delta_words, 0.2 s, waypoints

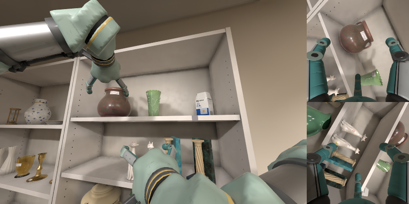R -19 103 317, -24 6 97, -2 -100 6, 116, tips 0 -66 147, 57 33 147, -57 33 147. L -182 -163 403, -27 12 95, -3 -99 11, 142, tips 0 80 147, 69 -40 146, -69 -40 146. Camera 227, 0 -21 98, 100 0 0

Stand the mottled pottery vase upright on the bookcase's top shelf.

R right 1 away 1 ccw 1 close 1t500500500i500501500m501500500 L right 1 down 1 away 1 tipaway 0t500500500i500500500m500500500
